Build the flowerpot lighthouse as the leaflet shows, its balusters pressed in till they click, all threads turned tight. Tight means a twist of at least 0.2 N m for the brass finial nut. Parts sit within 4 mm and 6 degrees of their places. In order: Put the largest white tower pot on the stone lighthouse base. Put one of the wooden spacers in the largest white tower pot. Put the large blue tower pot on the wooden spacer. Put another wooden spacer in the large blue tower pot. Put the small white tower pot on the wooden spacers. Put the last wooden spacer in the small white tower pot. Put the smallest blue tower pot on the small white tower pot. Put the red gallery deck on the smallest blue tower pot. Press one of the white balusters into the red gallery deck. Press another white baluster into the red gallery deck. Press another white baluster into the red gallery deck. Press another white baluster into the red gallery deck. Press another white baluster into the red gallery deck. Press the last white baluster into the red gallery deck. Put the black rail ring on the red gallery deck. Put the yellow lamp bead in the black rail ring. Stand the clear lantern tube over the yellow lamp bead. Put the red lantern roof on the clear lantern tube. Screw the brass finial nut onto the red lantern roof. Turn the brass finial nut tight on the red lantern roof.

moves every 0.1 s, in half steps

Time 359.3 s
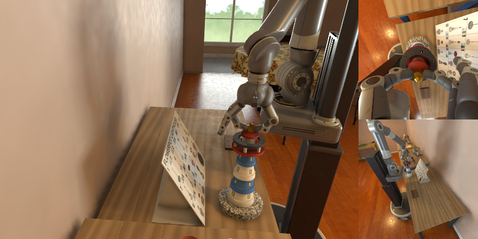C525 R557607450500600500405500531021t500476657i530594676m500520659r470594676e615481508

Rt500496500m500502500
Rt500495500m500502499
R501494502t500493500i500514493m500507499r500514493
R501486502t500495501i500517491m500508500r500520489
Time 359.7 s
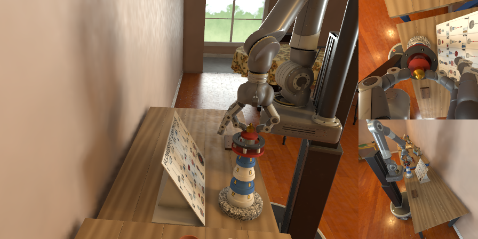C525 R558606451501600499405501531033t500470657i530601673m500526659r470601673e616481508

R500476500i500517490r500522486
R500474500i500516489m500502501r500516489
R500484500i500514490r500512491
Ri500511492
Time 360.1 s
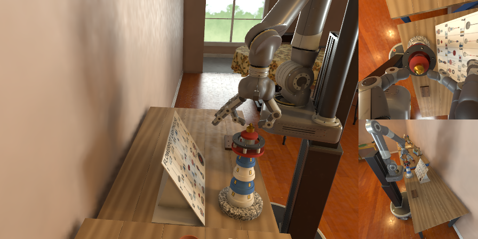C525 R558602451501600499405501531039t500468657i530619662m500530660r470621660e620482508

R500500500r500504497
Ri500502498
Rt500500501
Rt500493508m500507507
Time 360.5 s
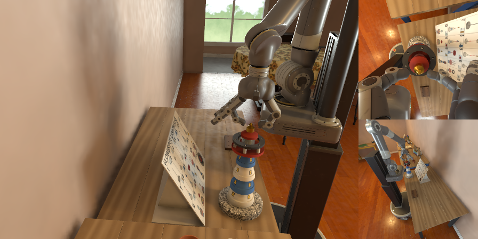C525 R558602451501600499405501531039t500468658i530622659m500530660r470623659e620482508

Rt500476518i500503497m500525517r500502498
Rt500454520m500546519
Rt500453512m500551510
Rt500461502m500535502
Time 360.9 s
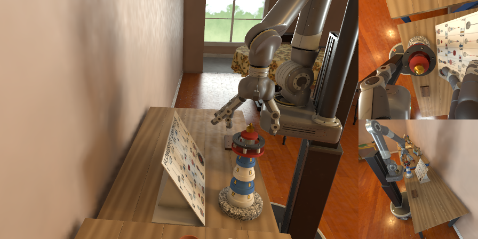C525 R558602451501600499405501531134t500423679i530622659m500580680r470623659e619482508

Rt500478497m500517498r500503497
Rt500489497
hold
Rt500503499i500503498m500496500r500502498
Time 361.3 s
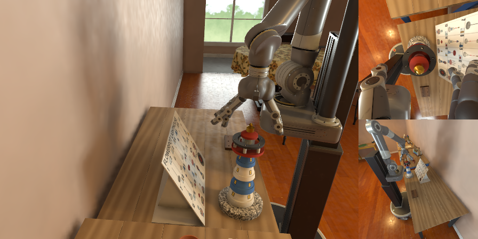C525 R558602451501600499405501531152t500408676i530622659m500590678r470622659e619482508

Rt500511500m500488500
Rt500511500
Rt500510499m500489499
Rt500508499m500489499
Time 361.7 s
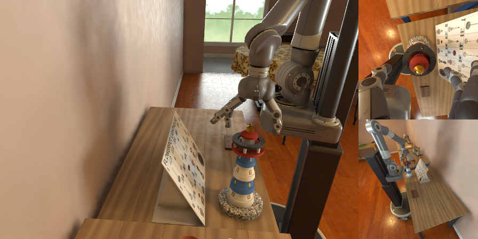C525 R558602451501600499405501531132t500421676i530624657m500576678r470622660e619482508

Rt500507500m500489500
Rt500506500m500488500
Rt500507499m500487500
Rt500507499m500488500
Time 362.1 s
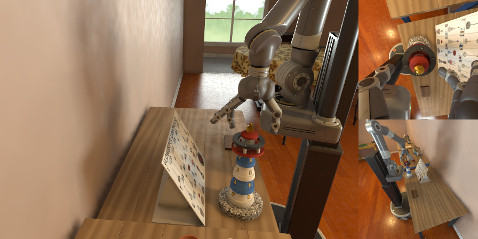C525 R558602451501600499405501531112t500427676i530625657m500563678r470622660e619482508

Rt500508499m500488500
Rt500508500m500488500
Rt500509500m500488500
Rt500510500m500488500
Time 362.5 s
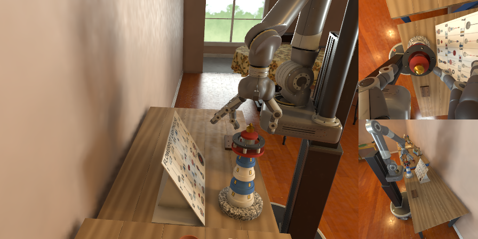C525 R558602451501600499405501531089t500436676i530625657m500549678r470622660e619482508

Rt500510500m500488500
Rt500510500m500488500
Rt500510500m500489500
Rt500512500m500495500
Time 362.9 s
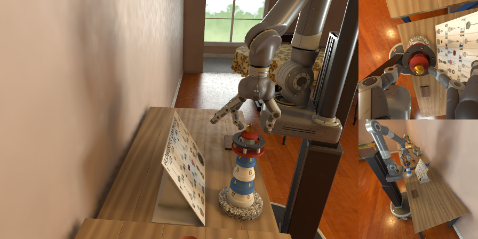C525 R558602451501600499405501531062t500448676i530625657m500533678r470622660e619482508

Rt500512500m500496500
Rt500512500
Rt500512500
Rt500501500m500499500
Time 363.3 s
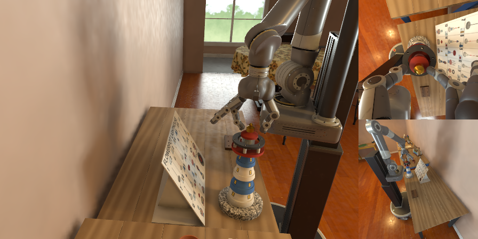C525 R558602451501600499405501531046t500461676i530625657m500531678r470622660e619482508

Rt500506499i500497503m500487497r500501499
Rt500503500i500501500m500499500r500503497
Rt500505500
Rt500504500i500501499
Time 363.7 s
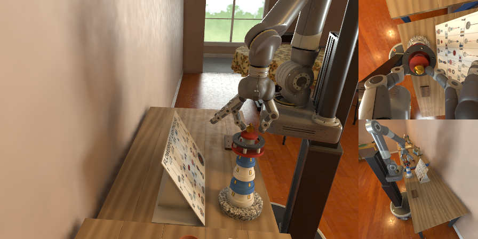C525 R558602451501600499405501531040t500465676i530625657m500528678r470621660e619482508

Rr500505496
Rm500502500
Ri500502498
Rr500501499
hold
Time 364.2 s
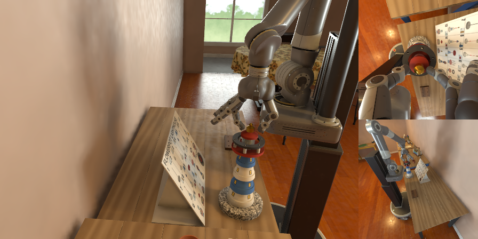C525 R558602451501600499405501531041t500467676i530622659m500531678r470625657e619482508

Ri500503497
hold
hold
R498500501
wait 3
Rt500504500i500502498m500496500
hold
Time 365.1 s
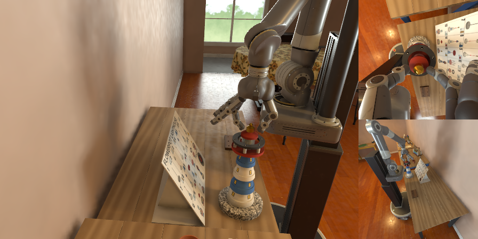C525 R558602451501600499405501531040t500467676i530622659m500530678r470625657e619482508

Rt500504500m500496500
Rt500504500i500503497m500496500
Rt500504500m500496500
Rt500504500m500496500
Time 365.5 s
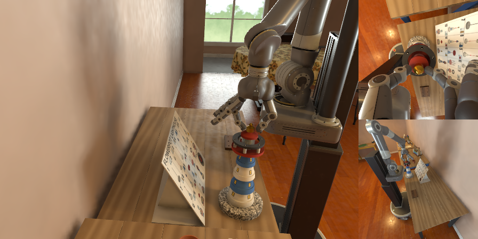C525 R558602451501600499405501531030t500472676i530621660m500525678r470625657e619482508

Rt500504500m500496500
Rt500504500m500496500
Rt500504500m500501500
Rt500501500
Rt500509497i500502498m500484494r500497503
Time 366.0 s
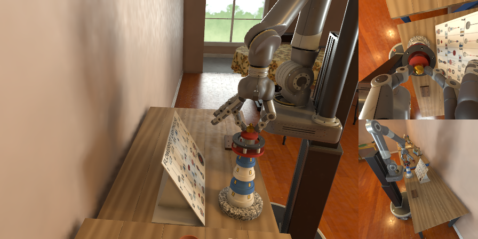C525 R558602451501600499405501531025t500476676i530621660m500524678r470625657e619482508

Rt500519492i500499501m500467486r500493506
Rt500527487i500495504m500457477r500493506
R500498500i500493506m500459478r500492506
Rt500527487i500492506r500492506
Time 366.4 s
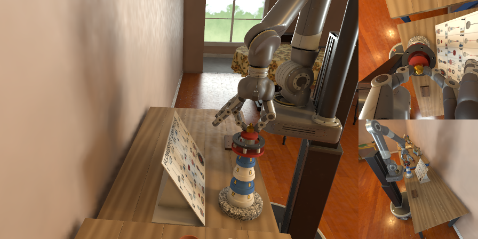C525 R558602451501600499405501531020t500478675i530615665m500521677r470616664e619482508

Rt500526488i500493505r500492506
Ri500495503r500492505
Rr500492505
R500500500500508500500i500501499r500492505
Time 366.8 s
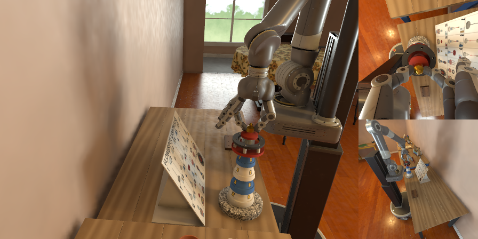C525 R558602451501600499405501532020t500478675i530604673m500521677r470607670e619482508

R500504500500516500500r500492505
R500508500500520500500
R500510500500522500500
R501510502502522499500
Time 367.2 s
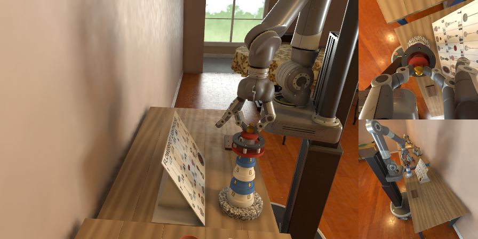C525 R557603451500600499411500546019t500478674i530603673m500520676r470600674e619481508

R501508502502522499500
R501508502499522498500
R502508503499520498500
R500500500500498500500
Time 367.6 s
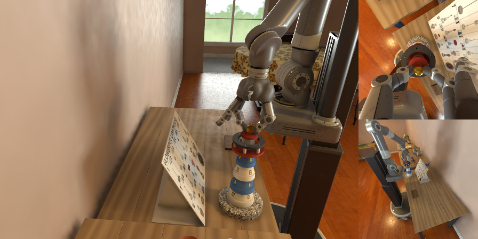C525 R557603450499600499418500557019t500478675i530603673m500520676r470600675e619482508

hold
hold
hold
hold
R501500502500508500500
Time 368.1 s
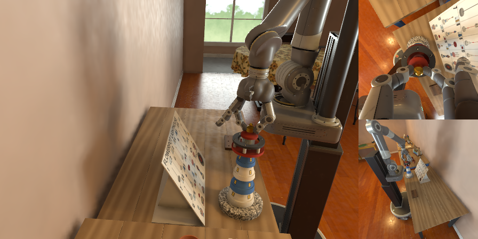C525 R557603450499600499416500554019t500478675i530603673m500520676r470600675e619482508

R501502502500516500500
R502502503500518500500
R502502503499518498500
R502502503499518498500
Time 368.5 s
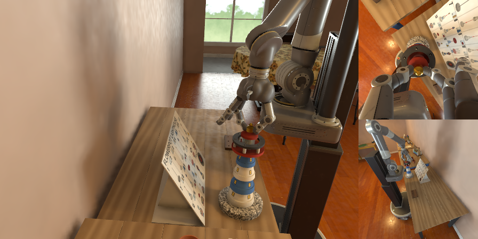C525 R557603451499600499422500563019t500478675i530603673m500520676r470600675e620482508

R502502503501518497500
R502502503502516499500m500461480r500499500
R502502503500512500500
R502502503500508500500
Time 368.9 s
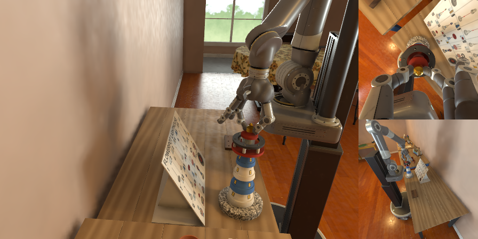C525 R557603451499600500428500570019t500478675i530603673m500520676r470599675e620482507

R502502503499508498500r500498501
R502502503499508498500
R502502503500508500500r500497501
R501500502500500500500
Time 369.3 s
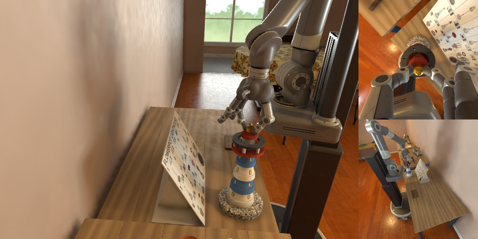C525 R557603451499600499431500573019t500478675i530603673m500520676r470597676e620482507

hold
Rt500527488r500499500
hold
hold
Rt500521491i500504498m500470487
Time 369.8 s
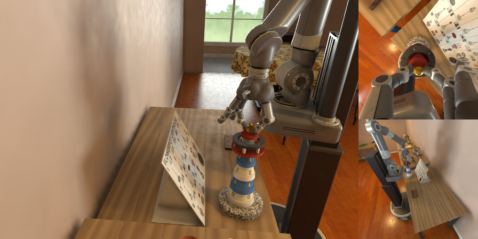C525 R557603451499600499430500572019t500478675i530603673m500520676r470595676e620482507

Rt500507498i500501499m500489497
Rt500499500i500501500m500501500
R501500502t500498500i500499501m500502500
Rt500497500i500496503m500503500
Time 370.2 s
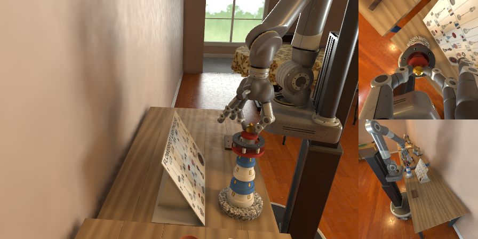C525 R557603451499600499430500572023t500476675i530604673m500522677r470595676e620482507

Rt500496500m500503500
Rt500491500i500510493m500508500r500514493
Ri500511493m500507501r500520489
Ri500518487m500506501r500517490
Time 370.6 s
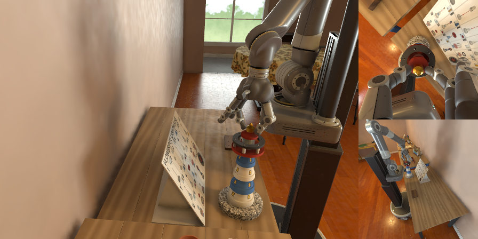C525 R557603451499600499431500572036t500469675i530606672m500528677r470605671e620482507

Ri500511492r500516489
Rr500512491
Ri500513489r500510492
Ri500511491
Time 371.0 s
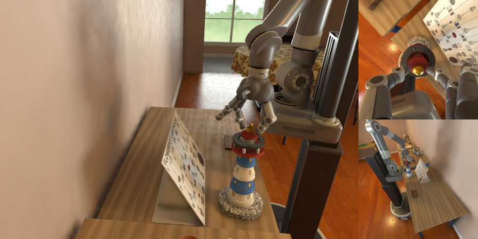C525 R557603451499600499431500572041t500466675i530615665m500531678r470622659e620482507

Rt500500501
hold
Ri500502498
hold
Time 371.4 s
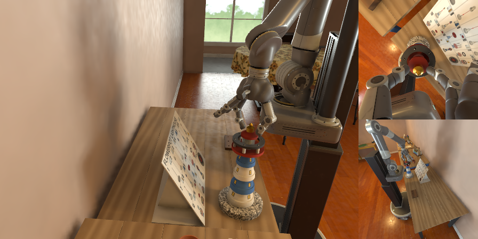C525 R557603451499600499431500572042t500466676i530624658m500531678r470624657e620482507

Rt500504500m500496500
R500498500t500506500m500495500
hold
R501498502t500506500m500495500
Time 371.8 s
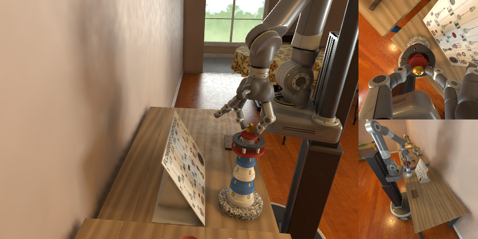C525 R557603451499600499431500572032t500471676i530622660m500526678r470624657e620482507

Rt500505500m500495500
Rt500505500m500495500
Rt500505500m500495500
Rt500505500m500495500
Rt500508497i500502498m500488496r500498502
Rt500518492i500498501m500472487r500493506
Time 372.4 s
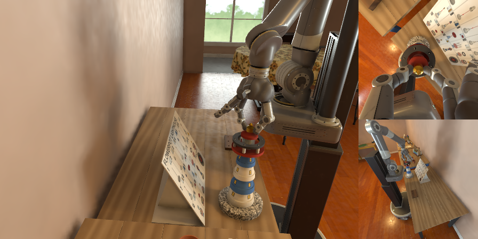C525 R557603451499600499431500572022t500476676i530622660m500522678r470624657e621482507

Rt500528486i500495504m500459477
Ri500493506m500459477r500492506
R500498500t500528487i500494504m500458477r500492506
Ri500495503r500492506
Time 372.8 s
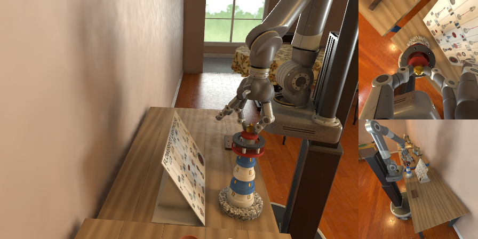C525 R557603451499600499430500572019t500478675i530613667m500520677r470615665e620482507

Ri500496503r500492505
Ri500493504r500492505
Ri500493504r500492505
R500496500i500497502r500492505
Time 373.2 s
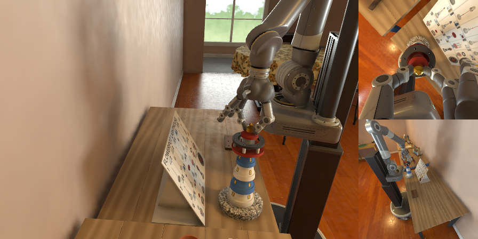C525 R557603451499600500430500572019t500478675i530605672m500520677r470606671e620482507

Ri500496502r500492504
hold
Ri500498501
Ri500497501r500496501
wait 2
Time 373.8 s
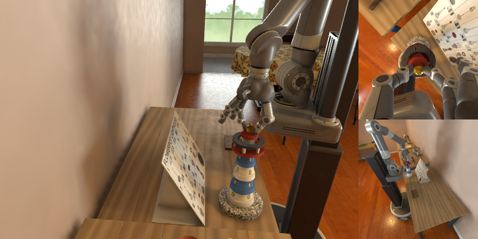C525 R557603451499600499430500572019t500478675i530599674m500520677r470595676e620482507

R500496500500506500500i500496501
R501498502500514500500
R501498502500518500500
R501498502499518498500
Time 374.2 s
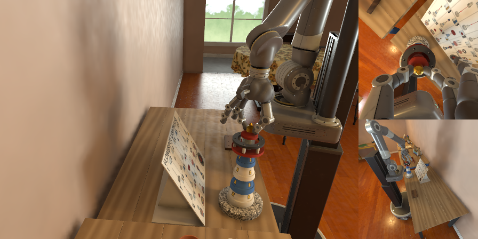C525 R557603451499600500436499577019t500478675i530595676m500520677r470594676e621482507

R501498502499518498500
R501498502500520500500
R501500502500520500500
R501500502500518500500
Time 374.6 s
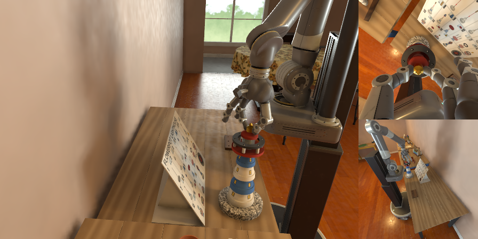C525 R558603451499600500447500585019t500478675i530595676m500520677r470594676e621482507

R499498503499518498500
R498498501499520498500
R497500499498520501500
R497500499498516501500
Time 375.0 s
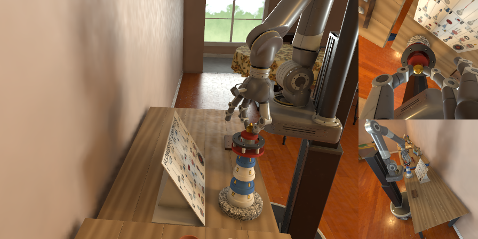C525 R558603451499600500458500591018t500478675i530595676m500520677r470594676e622482507

R497500499500510500500
R496500500
hold
hold
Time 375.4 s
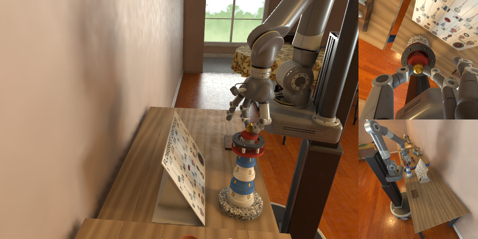C525 R558603451499600500462499593018t500478675i530595676m500519677r470594676e622482507

R500500500500500500500
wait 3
Rt500517493m500474489
Rt500503499m500495499
Rt500499500m500501500
R498500501t500498500m500502500
Rt500497500m500503500
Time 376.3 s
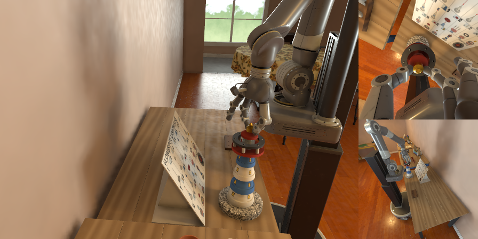C525 R558603451499600500462499592023t500476676i530595676m500522678r470594676e622482507

Rt500495500i500505498m500505500r500506498
Rt500495500i500515492m500505500r500515492
Rt500496500i500517491r500517491
Rt500498500i500516490r500516490
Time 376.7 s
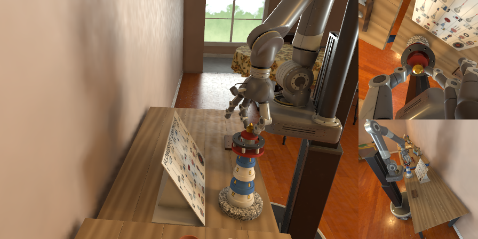C525 R558603451499600500462499593031t500471676i530604672m500526678r470603672e622482507

Ri500514490r500514490
Ri500512491r500512491
Ri500509493r500509493
Rr500506495
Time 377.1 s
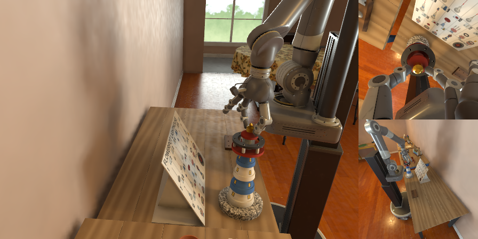C525 R558603451499600500462499593033t500470676i530623659m500527678r470622659e622482507

Ri500502498
hold
hold
hold
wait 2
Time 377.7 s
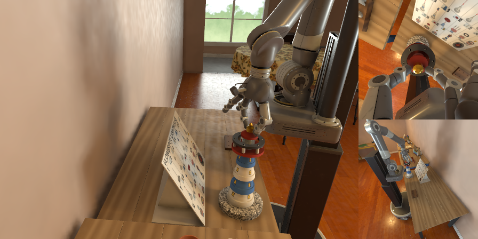C525 R558603451499600500462499593033t500470676i530624657m500527678r470624657e622482507

R500502500497502499500
hold
R500500500500500500500
hold
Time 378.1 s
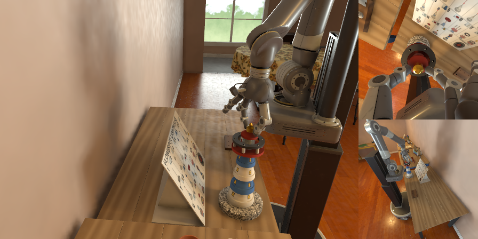C525 R558603451499600499463500593033t500470676i530624657m500527678r470624657e622482507

R500498500t500497500m500503500
R498488501t500495500m500506500
R497472502m500505500
R494456506
